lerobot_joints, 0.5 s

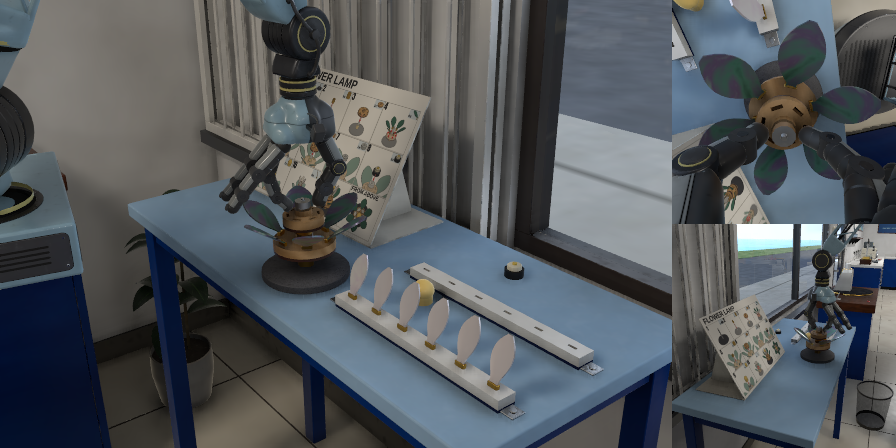R joints 27 21 31 128 -18 36 -159, 547 0 149, -1 0 -100, -100 8 1, 33, tips 0 -29 176, 30 125 157, 0 27 178, -30 123 159. Torso joints 504. Base. Camera 133 -1178 640, 34 85 -40, 92 -38 -3
{"j1.pos": 26.9, "j2.pos": 20.7, "j3.pos": 30.7, "j4.pos": 128.1, "j5.pos": -17.9, "j6.pos": 35.6, "j7.pos": -158.6, "grip.pos": 21, "thumb_x.pos": 0.0, "thumb_y.pos": -29.1, "thumb_z.pos": 175.9, "index_x.pos": 30.3, "index_y.pos": 124.6, "index_z.pos": 156.8, "middle_x.pos": 0.0, "middle_y.pos": 26.7, "middle_z.pos": 178.1, "ring_x.pos": -30.3, "ring_y.pos": 123.0, "ring_z.pos": 158.6, "t1.pos": 504.5, "forward.pos": 0.0, "left.pos": 0.0, "turn_left.pos": 0.0}

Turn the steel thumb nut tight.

{"j1.pos": 26.7, "j2.pos": 20.4, "j3.pos": 30.5, "j4.pos": 128.3, "j5.pos": -17.3, "j6.pos": 35.5, "j7.pos": -157.5, "grip.pos": 16, "thumb_x.pos": 0.0, "thumb_y.pos": -24.1, "thumb_z.pos": 175.9, "index_x.pos": 30.3, "index_y.pos": 124.2, "index_z.pos": 156.8, "middle_x.pos": 0.0, "middle_y.pos": 21.7, "middle_z.pos": 178.1, "ring_x.pos": -30.3, "ring_y.pos": 125.4, "ring_z.pos": 156.2, "t1.pos": 504.5, "forward.pos": 0.1, "left.pos": 0.0, "turn_left.pos": 0.0}
